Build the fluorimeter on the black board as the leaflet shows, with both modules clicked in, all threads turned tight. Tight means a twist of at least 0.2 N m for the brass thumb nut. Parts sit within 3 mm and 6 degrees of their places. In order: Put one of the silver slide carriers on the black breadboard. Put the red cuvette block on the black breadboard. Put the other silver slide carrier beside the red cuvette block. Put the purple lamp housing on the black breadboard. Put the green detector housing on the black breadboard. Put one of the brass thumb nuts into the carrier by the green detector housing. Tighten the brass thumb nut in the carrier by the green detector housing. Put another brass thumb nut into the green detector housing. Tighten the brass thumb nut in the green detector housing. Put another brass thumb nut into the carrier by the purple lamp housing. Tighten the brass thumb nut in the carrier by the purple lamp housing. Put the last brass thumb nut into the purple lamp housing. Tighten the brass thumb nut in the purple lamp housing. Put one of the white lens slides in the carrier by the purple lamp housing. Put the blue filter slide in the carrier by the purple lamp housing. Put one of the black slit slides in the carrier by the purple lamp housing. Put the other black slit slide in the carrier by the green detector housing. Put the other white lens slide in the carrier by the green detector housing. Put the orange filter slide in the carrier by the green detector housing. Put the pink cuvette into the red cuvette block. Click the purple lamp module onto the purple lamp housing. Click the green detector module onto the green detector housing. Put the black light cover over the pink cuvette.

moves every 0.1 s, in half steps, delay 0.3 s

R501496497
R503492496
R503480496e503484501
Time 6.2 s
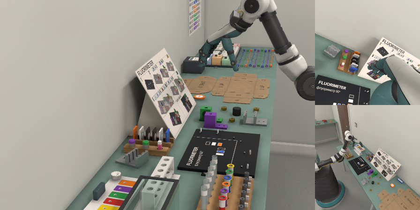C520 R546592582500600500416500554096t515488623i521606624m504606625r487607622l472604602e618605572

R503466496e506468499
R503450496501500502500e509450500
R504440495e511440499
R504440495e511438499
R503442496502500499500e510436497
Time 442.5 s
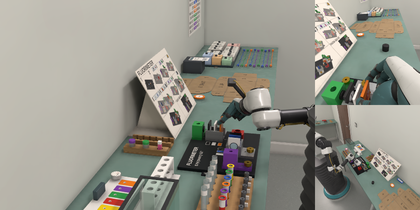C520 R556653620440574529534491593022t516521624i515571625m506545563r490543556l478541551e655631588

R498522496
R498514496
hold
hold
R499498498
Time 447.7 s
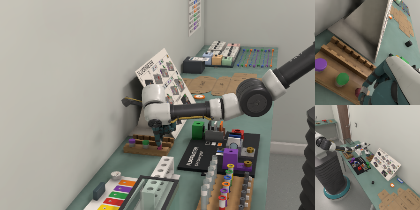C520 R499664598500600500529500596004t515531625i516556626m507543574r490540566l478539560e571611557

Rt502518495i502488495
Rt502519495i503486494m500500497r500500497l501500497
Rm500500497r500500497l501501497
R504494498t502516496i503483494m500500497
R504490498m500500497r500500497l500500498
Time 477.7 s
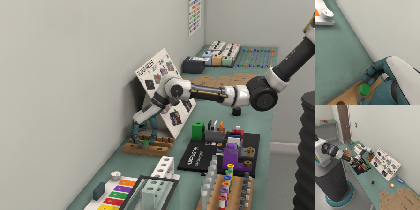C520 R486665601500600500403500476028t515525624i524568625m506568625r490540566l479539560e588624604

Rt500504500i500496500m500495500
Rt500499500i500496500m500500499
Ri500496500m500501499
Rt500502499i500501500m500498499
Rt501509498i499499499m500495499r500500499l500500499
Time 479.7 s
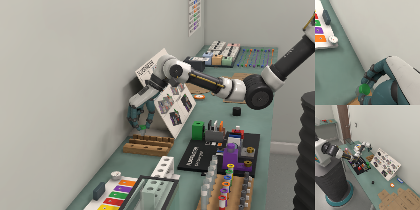C520 R484646591500600500405500468017t515530625i523562625m506561625r491541557l479541552e583620599

Rt499510497r500502499 B498502496
B492507484
B484514466
B477522450
B472528438
B468532431
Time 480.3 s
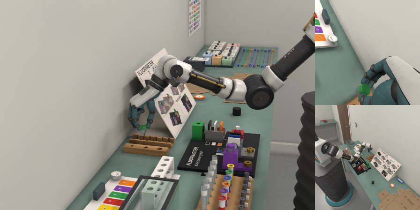C520 R485647594500600500405500469017t515530624i523562625m506562626r490543556l478542551e585621600

B468532429
B471529435
R496500500 B476524445
B482517460
B490509478
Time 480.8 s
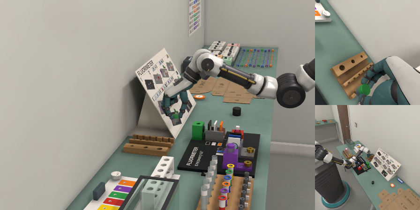C520 R517645616499600500400499490017t514530624i523562625m506562626r490543556l478542551e615621602

hold
Rt501509498m500493497
hold
hold
hold
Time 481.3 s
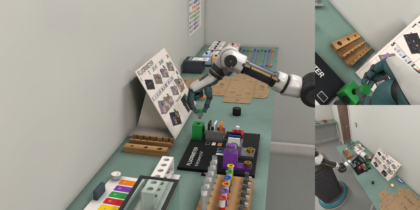C520 R536645626499600500400499502016t514530624i523562625m506562626r490543556l478542551e631620600

hold
hold
hold
hold
hold
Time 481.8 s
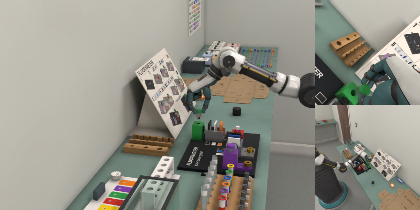C520 R535646626499600500400499502017t515530625i523561625m506561625r490543556l478542551e631621600

hold
hold
hold
hold
R500504496
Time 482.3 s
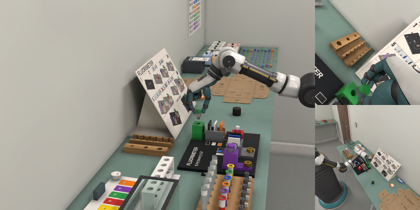C520 R535646626499600500400499502017t515530625i523561625m506561625r490543556l478542551e631621600

R498514492500498500500
R500518491
R502518495
R501512497
R501512497
R503512496
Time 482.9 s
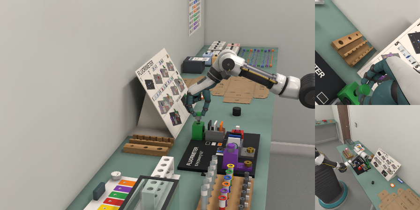C520 R535649626500600500400500501017t515530625i523561625m506561625r490543556l478542551e631621599

R503514496
R503512496t500511497m500493497
Rt500512497i500496499
R502504499t500514496i500495499m500492497
hold
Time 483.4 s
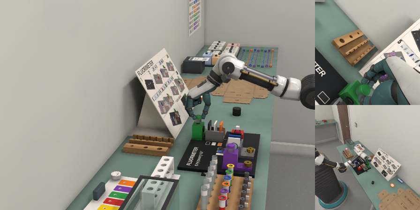C520 R535652626499600500400499501017t515529625i523561625m506561625r490543556l478542551e632622599

hold
Rt501522493i498492497m499488495r500500501
R503506501t502530488i498488495m499484492
R504512500t503530488
R506520499t503531487i498487495m498483492r500500499
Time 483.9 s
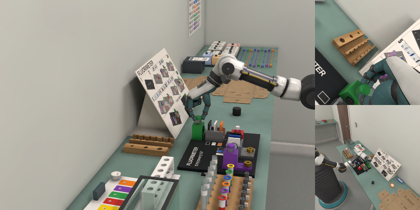C520 R535652626499600500400499501016t515530624i524561625m507561625r490543556l478542551e631622599

R508530498i497488496
R508536498
R506530499
R504526500t504530488i497486495m501485494
R502512499
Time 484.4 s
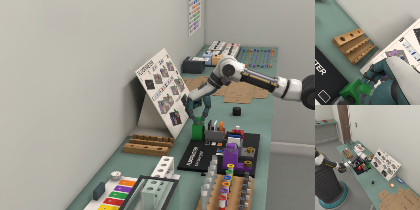C520 R535654626498600500400498501014t514531624i524560625m504560625r490543556l478542551e632622599

R500498500
R499496498
hold
hold
hold
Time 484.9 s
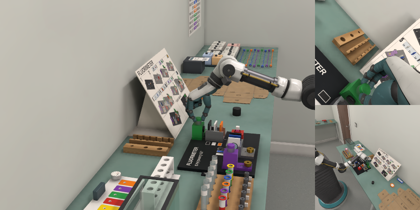C520 R535654626499600500400499501014t515531624i523561625m504560626r490543556l478542551e632622599

R503498496t502516495i499493497m501492496
R503496496t500499500i500499500m500499500
R503494496t500498500i500502500m500502500
R503490496t500496500i500504500m499504500
R504470495t500491500i500510500m500512500r500499502l500499501
R508452502500502500500t500486500i500515500m501518499r500497503l501497503
R525448529500510500500t500491500i500511500m501512499r500499505l500498505
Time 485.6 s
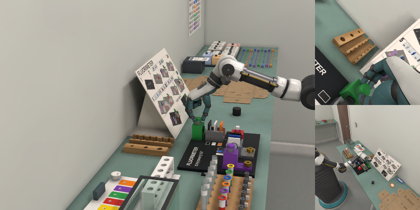C520 R535653626499600500400499501018t515529624i524562625m505561626r490543556l478542551e632622599

R546462559500520500500i500505500m501505500r500499503
R567480584500530500500m501499500r500500502l500500502
R573488595500534500500m501499500r500500502l500501503
R576494597500536500500r500500502
R576496597500534500500r500500502l501500502
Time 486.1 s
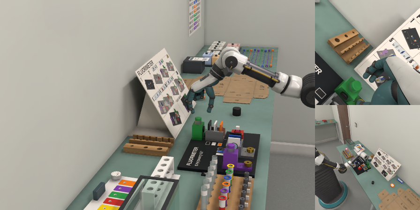C520 R539646630500600500400500507045t515517624i524577625m505578625r490541561l478539555e634622604

R575498596500534500500r500500502l501500501
R576498597502534499500r500500502
R576496597502536499500r500500502l500500501
R576496597502536499500
R576496597500536500500r500499501l500499501
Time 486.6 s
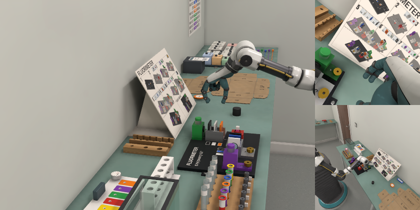C520 R556645653499600500406499534045t515517624i524577625m506577625r490541563l479540558e652620621

R576498597500534500500
R574504594500534500500
R569514588499532498500
R551536563499524498500
R529550536500514500500
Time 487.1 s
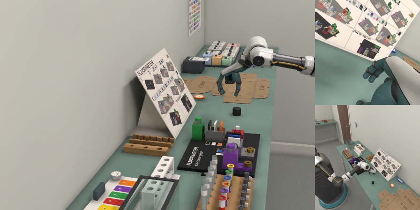C520 R573645677500600500419500559045t515517624i524577625m506577625r490540566l478539560e669609636

R511542512
hold
R501500497502500499500
R501496497
hold
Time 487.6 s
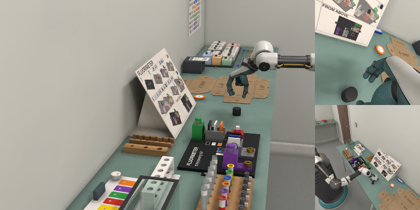C520 R584653690500600499431500572045t515517624i524577625m506577625r490540566l478539560e676605640

R499508498
R497528495
R498548492
R498558492
R499554494
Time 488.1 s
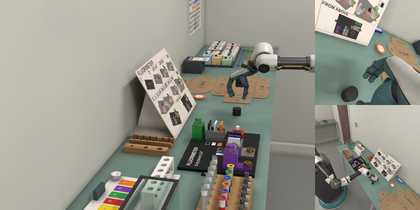C520 R584654690500600500431500572045t515517624i524577625m506577625r490540566l478539560e675606639

R498544496
R501528497
R501512497
hold
hold
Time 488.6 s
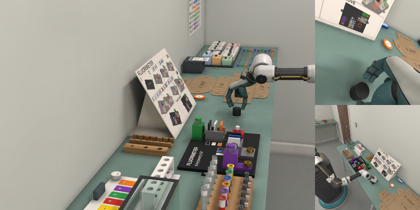C520 R583667690500600500431500572045t515517624i524577625m506577625r490540566l478539560e672614633

hold
R501498497t500505500i500495500m500495500
hold
R502500499t500505500i500495500m500495500
Rt500504500i500495500m500495500
Rt500504500i500495500m500495500
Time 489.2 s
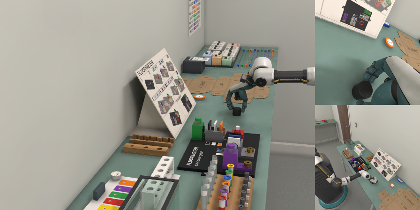C520 R583669689500600500431500572040t515519624i524574625m506574625r490540566l478539560e671615632

Rt500504500i500495500m500495500
Rt500499500i500500499m500495500
Rt501506499i499497499m500498499l500500499
Rt501514497i499494499m500496498r500500498l501500497
R501496497t502520495i499491498m500494497r500500497
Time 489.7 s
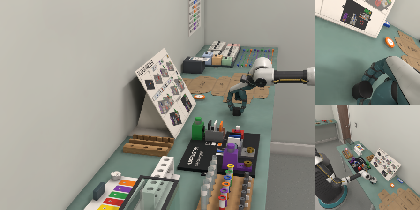C520 R583669690500600500431500572031t515522625i524568626m506568626r490540566l478539560e671615632

R501490497t501518496r500500497l501501497
R500480496i499490498m500492497r500500497l501501497
R499456494r500500497
R498434483500498500500r500500497l500500498
R493422454500494500500
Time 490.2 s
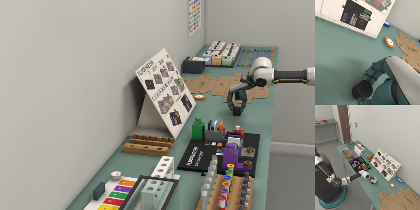C520 R583668690500600500431500572028t515524624i524568625m506567625r490540563l479539556e671615632

R488426420500492500500t502517495r500501497l500500498
R481446392500490500500
R478462377500488500500
R476476369500486500500r499501499l500501499
R477480371499486498500
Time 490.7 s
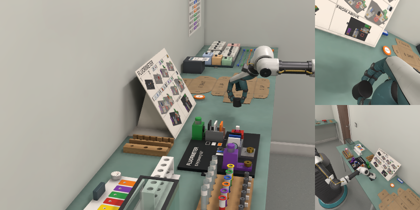C520 R582654680500600500428500569028t514524624i524568626m507567625r491540558l479540553e676610637

R474480370499486498500
R475478372499488498500t503517496r500501499l500501499
R475478372500488500500
R477478371500488500500
R477478371500486500500
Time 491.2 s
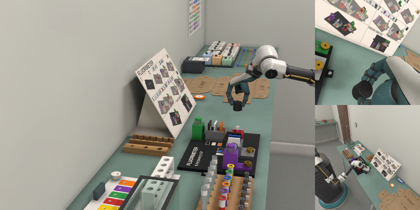C520 R576649651500600500421500561028t514524624i524568626m507567625r490541557l479541552e674620626

R476482374500486500500
R481502399500490500500
R487522427500494500500
R495526462499496498500
hold
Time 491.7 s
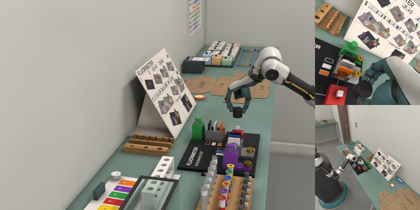C520 R571645622500600501415499553028t515524624i524568626m507567625r490542556l478542551e661635598

hold
hold
hold
hold
hold
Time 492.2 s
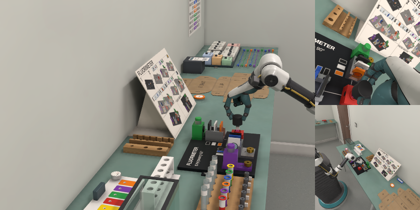C520 R570649615500600500414500551028t515524624i524568626m507567625r490542556l478542551e659638585

hold
R501498497
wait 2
R505498504497500506500
R507500508492502511500
R509508509491502509500
R505518502
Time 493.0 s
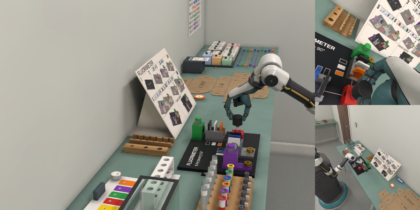C520 R570649615500600500414500551028t515524624i524568626m507567625r490542556l478542551e659638585

R502528499
R498530496
R499526498
R501518497t501517496i498489497m499493498r500501499
R502512499
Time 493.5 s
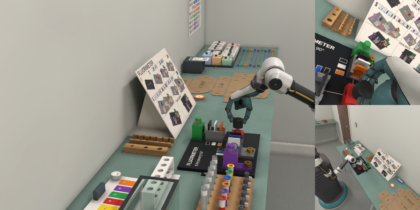C520 R571653616496600496415498552028t515524624i524568626m507567625r490542556l478542551e664638590

R501508497
hold
hold
hold
Rt501513497i499492498m500495498
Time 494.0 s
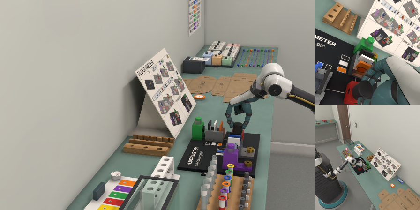C520 R571657616496600496415498552028t515524624i524568626m506567625r490543556l478542551e666639589

Rt500504499i500497499m500498499
R500494496t500499500i500501500m500501500
R500490496t500497500i500503500m500503500
R500470496t500495500i500505500m500505500
R501446497t501483500i500517500m500518500r500498504l500499504
R504412498t501482500i500520500m500521500r500499503l500499503
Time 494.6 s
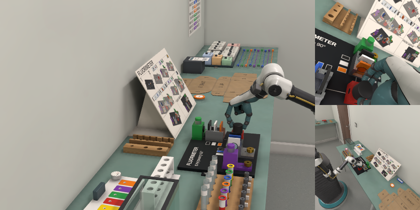C520 R571657616496600496415498552031t514522624i524569626m506568625r490543556l478542551e666639588

R512396498r500498506l501498506
R532406496r500499504l500499503
R548434492l500500503
R542464493r500500502l500500502
R522484495r500500502l501499502
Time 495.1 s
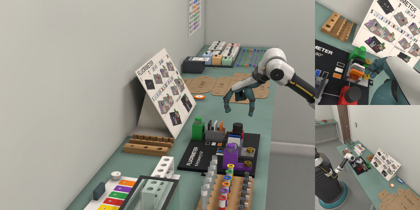C520 R572642616495600496415498552071t515504624i524590626m506590625r490541561l479540556e661638591

Rr500500502l501500501
Rr500500502l500500501
R498498496r500500502l500500501
hold
hold
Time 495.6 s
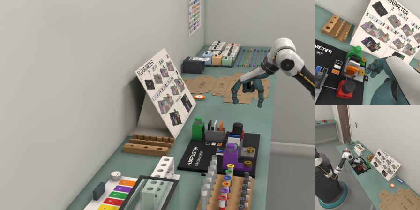C520 R578635615495600496415498552073t515502624i524591626m506591625r490540564l479539559e663637595

hold
hold
hold
hold
hold
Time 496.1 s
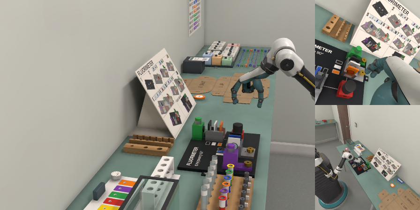C520 R578636615496600496415498552073t515502624i524591626m506591625r490540566l479539560e663637595

hold
hold
hold
hold
hold
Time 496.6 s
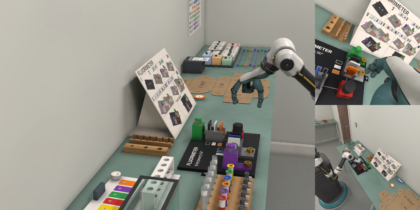C520 R578636615496600496415498552073t515502624i524591626m506591625r490540566l479539560e663637595

done
